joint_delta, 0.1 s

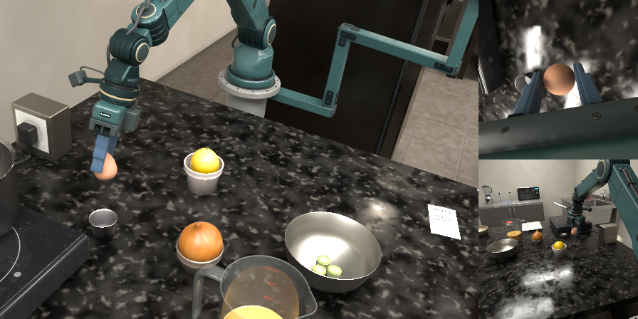R joints 1 44 73 5 46 67, 633 -33 83, 30 -7 -95, -91 -31 -26, 42. Camera 1305 481 672, -78 -29 -56, -41 90 12

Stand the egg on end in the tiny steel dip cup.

R453538425608525375494
